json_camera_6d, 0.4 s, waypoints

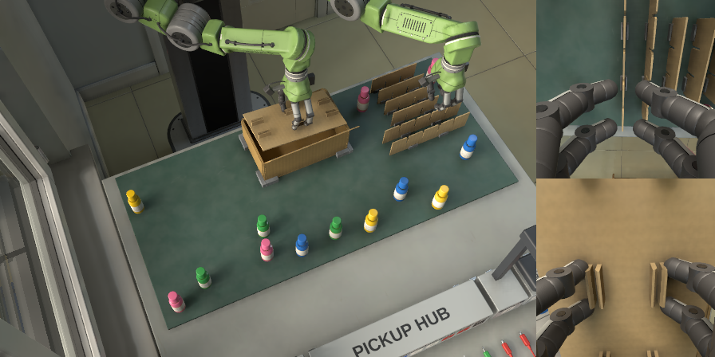R 77 -178 1762, 2 63 78, -39 -71 59, 58, tips 19 -36 146, 18 38 146, -18 38 146, -18 -36 146. L 471 -218 1706, 4 47 88, -39 -81 44, 13, tips 18 15 147, 18 -14 147, -18 -15 147, -18 15 147. Base. Camera 1647, -4 -47 -88
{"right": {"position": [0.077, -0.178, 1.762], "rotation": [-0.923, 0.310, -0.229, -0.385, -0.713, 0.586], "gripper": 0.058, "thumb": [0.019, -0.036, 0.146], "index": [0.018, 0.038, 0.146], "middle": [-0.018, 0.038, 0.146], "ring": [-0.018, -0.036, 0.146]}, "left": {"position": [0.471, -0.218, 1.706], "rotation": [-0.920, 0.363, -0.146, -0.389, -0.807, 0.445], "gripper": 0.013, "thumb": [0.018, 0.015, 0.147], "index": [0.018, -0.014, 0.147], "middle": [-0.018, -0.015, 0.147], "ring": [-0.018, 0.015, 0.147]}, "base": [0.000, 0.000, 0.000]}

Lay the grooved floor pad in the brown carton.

{"right": {"position": [0.081, -0.138, 1.836], "rotation": [-0.919, 0.368, -0.141, -0.391, -0.804, 0.449], "gripper": 0.043, "thumb": [0.019, -0.021, 0.143], "index": [0.018, 0.014, 0.141], "middle": [-0.018, 0.013, 0.141], "ring": [-0.018, -0.013, 0.141]}, "left": {"position": [0.470, -0.218, 1.705], "rotation": [-0.920, 0.363, -0.146, -0.389, -0.807, 0.445], "gripper": 0.013, "thumb": [0.018, 0.015, 0.147], "index": [0.018, -0.014, 0.147], "middle": [-0.018, -0.015, 0.147], "ring": [-0.018, 0.015, 0.147]}, "base": [0.000, 0.000, 0.000]}
